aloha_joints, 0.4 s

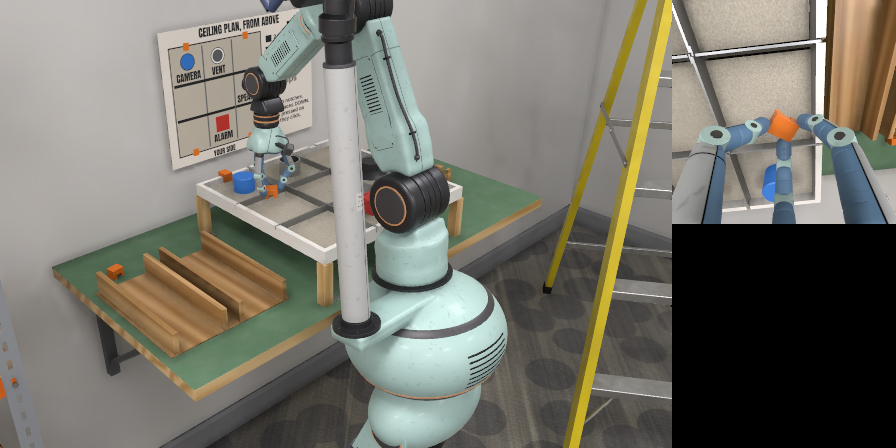R joints -2 12 115 2 49 -55, 408 21 188, -3 3 -100, 58 82 1, 28, tips 0 -27 147, 25 12 152, -10 6 146. Torso joints 303. Base. Camera -815 957 891, 64 -61 -47, -69 -73 0
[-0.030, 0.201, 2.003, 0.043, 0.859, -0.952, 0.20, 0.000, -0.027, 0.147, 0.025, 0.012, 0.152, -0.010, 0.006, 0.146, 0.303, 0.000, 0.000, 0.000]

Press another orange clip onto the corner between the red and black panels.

[0.218, 0.059, 2.178, 0.076, 0.832, -0.983, 0.09, 0.000, -0.022, 0.146, 0.015, 0.009, 0.149, -0.001, 0.002, 0.142, 0.303, 0.000, 0.000, 0.000]
